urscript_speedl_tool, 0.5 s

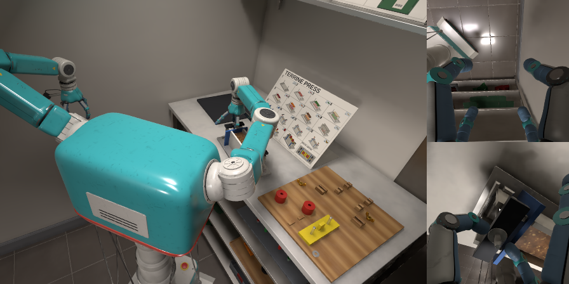R 152 718 1055, 0 100 0, 12 0 -99, 31, tips 0 -22 111, 93 0 111, 0 22 111, -92 0 112. L -559 642 960, 0 100 0, -95 0 30, 89, tips 0 51 123, 51 0 123, 0 -51 123, -51 0 123. Base. Camera 831, 4 62 78, 100 -6 0

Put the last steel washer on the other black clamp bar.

speedl(in_tool([0.022, 0.051, -0.100, 0.00, 0.00, 0.05]), a=5) # right
rq_move(185) # right
set_thumb([0.000, -0.003, 0.000]) # right
set_index([0.004, 0.000, -0.003]) # right
set_middle([0.000, 0.005, 0.000]) # right
set_ring([-0.002, 0.000, -0.003]) # right
speedl(in_tool([0.000, 0.000, 0.000, 0.00, 0.00, 0.00]), a=5) # left
rq_move(74) # left
set_thumb([0.000, 0.000, 0.000]) # left
set_index([0.000, 0.000, 0.000]) # left
set_middle([0.000, 0.000, 0.000]) # left
set_ring([0.000, 0.000, 0.000]) # left
set_base([0.000, 0.000, 0.000])
